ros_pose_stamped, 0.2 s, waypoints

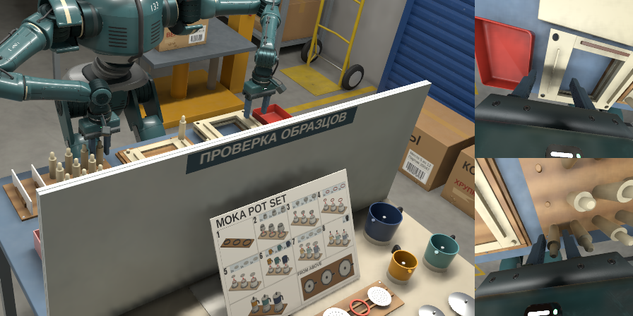R 294 -198 48, -1 0 -100, 1 -100 0, 33. L 337 361 81, 0 0 -100, 1 -100 0, 66. Base. Camera 1571 -776 1067, -61 54 -58, 58 80 14
right_pose: {position: {x: 0.2943, y: -0.1978, z: 0.0479}, orientation: {x: -1.000, y: -0.004, z: 0.003, w: 0.002}}
right_gripper: {position: 0.0329}
left_pose: {position: {x: 0.3373, y: 0.3606, z: 0.0813}, orientation: {x: 1.000, y: 0.005, z: 0.002, w: 0.001}}
left_gripper: {position: 0.0660}
base: {forward: 0.0000, left: 0.0000, turn_left: 0.000}

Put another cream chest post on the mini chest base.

right_pose: {position: {x: 0.2942, y: -0.1978, z: 0.0472}, orientation: {x: -1.000, y: -0.004, z: 0.003, w: 0.002}}
left_pose: {position: {x: 0.3372, y: 0.3607, z: 0.0812}, orientation: {x: 1.000, y: 0.005, z: 0.002, w: 0.001}}
base: {forward: -0.0001, left: 0.0000, turn_left: 0.000}
